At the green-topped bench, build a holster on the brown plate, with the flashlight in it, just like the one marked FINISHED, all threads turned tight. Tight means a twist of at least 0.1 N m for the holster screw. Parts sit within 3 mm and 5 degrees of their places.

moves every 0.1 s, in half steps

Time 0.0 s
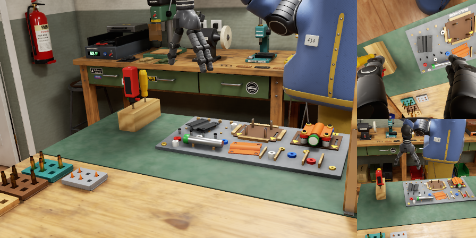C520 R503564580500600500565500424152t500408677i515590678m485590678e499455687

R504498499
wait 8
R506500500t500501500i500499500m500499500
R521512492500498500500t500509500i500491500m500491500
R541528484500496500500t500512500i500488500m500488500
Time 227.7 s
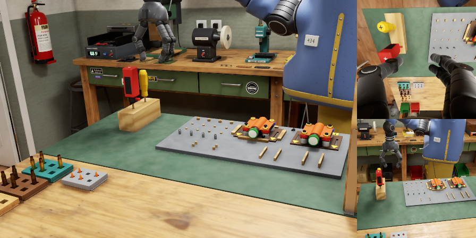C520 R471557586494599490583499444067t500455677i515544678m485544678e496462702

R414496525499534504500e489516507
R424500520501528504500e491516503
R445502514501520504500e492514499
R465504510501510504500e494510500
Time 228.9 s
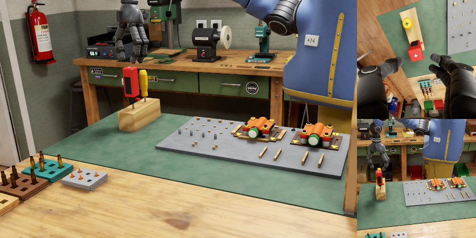C520 R451558595490599491570500429067t500455677i515544678m485544678e494466705

hold
R504496499
hold
hold
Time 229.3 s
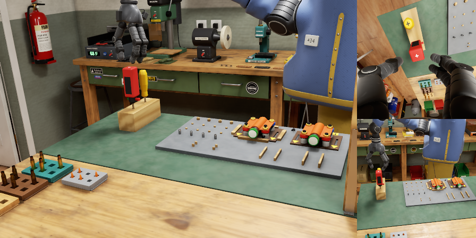C520 R451558595490599491570500429067t500455677i515544678m485544678e494466706

R503500499500496500500
R503514499500478500500
R502530501499458502500e492518512
R501546503497456501500e489524515
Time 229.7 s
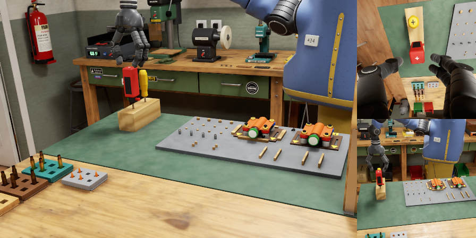C520 R450563595492599489583501445067t500455677i515544678m485544678e494468707

R502556501498464499500
R503564499500480500500
R503570499
R503570499e482536503
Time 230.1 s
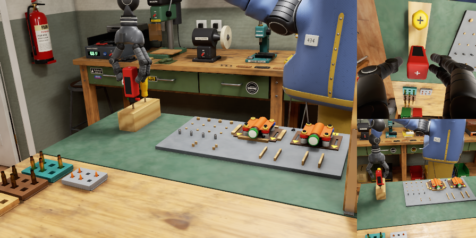C520 R450578594494599488590500456067t500455677i515544678m485544678e490474707

R504564499
R504550499e480544504
R504536499e476552509
R504518501
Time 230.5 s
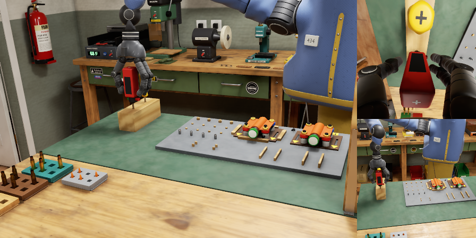C520 R450589595494599488590500456067t500455677i515544678m485544678e486483708

hold
hold
hold
R503496499
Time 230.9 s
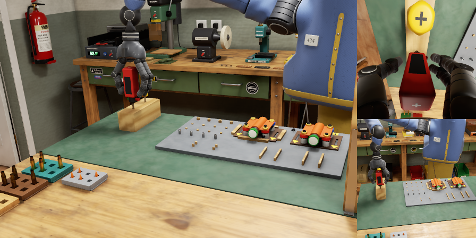C520 R451589595494599488590500456067t500455677i515544678m485544678e486484708

hold
hold
R503496499
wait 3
Rt500505500i500495500m500495500
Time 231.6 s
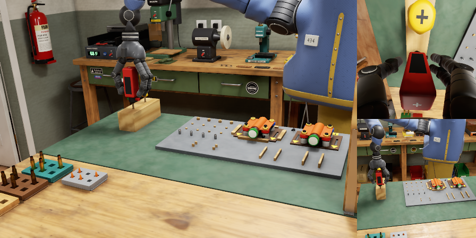C520 R450589594494599488590500456067t500455677i515544678m485544678e486484708

hold
Rt500505500i500495500m500495500
Rt500505500i500495500m500495500
Rt500505500i500495500m500495500
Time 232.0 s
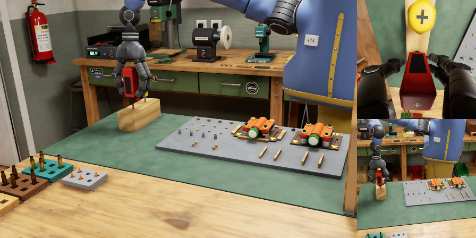C520 R450589594494599488590500456056t500460677i515539678m485539678e486484708

Rt500506500i500495500m500495500
Rt500506500i500495500m500495500
Rt500506500i500495500m500495500
Rt500506500i500495500m500495500
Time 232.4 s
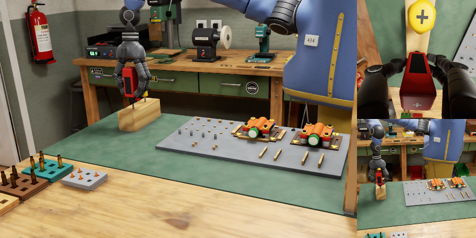C520 R450589594494599488590500456041t500468677i515532678m485532678e486484708

Rt500506500i500495500m500495500
Rt500501500i500499500m500499500
Rt500508497i500494498m500494498
Rt500517494i500488496m500488496
Rt500523492i500483495m500483495
R503484499
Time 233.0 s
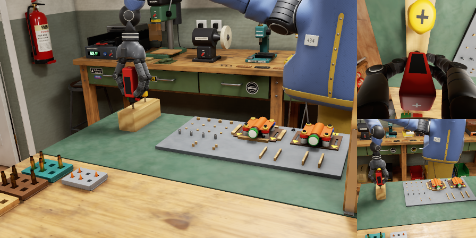C520 R450589594494599488590500456037t500471676i515530678m485530678e485484708

R502462501i500483495
R504432501t500521492m500483495
R504406501
R523406488e516464495
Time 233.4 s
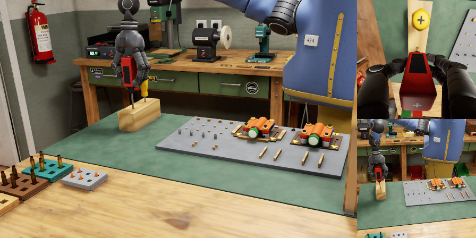C520 R450577595494599487590500456036t500471676i515530678m485530678e488479709

R556436470e514464481
R582466455e507474471
R592484448e502484467
R597494447e500488466
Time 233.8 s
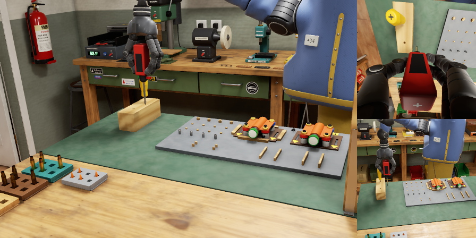C520 R465568586493599488590501456036t500471676i515530678m485530678e490472703

R600498450e499488462
R599496452499498497500e499488462
R602494451e501486458
R601496452e503486453
